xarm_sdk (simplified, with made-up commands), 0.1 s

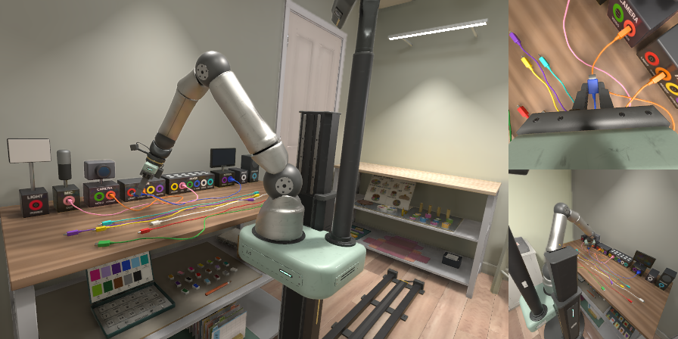R 263 -508 81, 36 -22 -91, -53 -85 0, 19. Base. Camera 655 491 364, -70 -70 -17, -71 70 6
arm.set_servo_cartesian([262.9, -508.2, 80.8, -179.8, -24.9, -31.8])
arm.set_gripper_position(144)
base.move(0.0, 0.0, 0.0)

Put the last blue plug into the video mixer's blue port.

arm.set_servo_cartesian([241.9, -508.2, 83.9, -179.8, -24.9, -41.3])
arm.set_gripper_position(0)
